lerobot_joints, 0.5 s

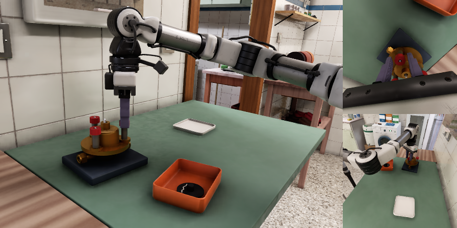R joints 27 95 -79 91 -84 101 -158, 755 170 976, -1 0 -100, -68 73 1, 35. Torso joints 608. Base. Camera 322 626 1183, 53 -80 -29, -83 -56 5
{"j1.pos": 27.4, "j2.pos": 95.1, "j3.pos": -78.8, "j4.pos": 91.1, "j5.pos": -84.2, "j6.pos": 101.0, "j7.pos": -158.5, "grip.pos": 32, "t1.pos": 607.8, "forward.pos": 0.0, "left.pos": 0.0, "turn_left.pos": 0.0}

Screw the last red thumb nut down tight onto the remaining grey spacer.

{"j1.pos": 27.4, "j2.pos": 95.2, "j3.pos": -78.9, "j4.pos": 91.1, "j5.pos": -84.2, "j6.pos": 101.0, "j7.pos": -155.9, "grip.pos": 0, "t1.pos": 607.7, "forward.pos": 0.0, "left.pos": 0.0, "turn_left.pos": 0.0}
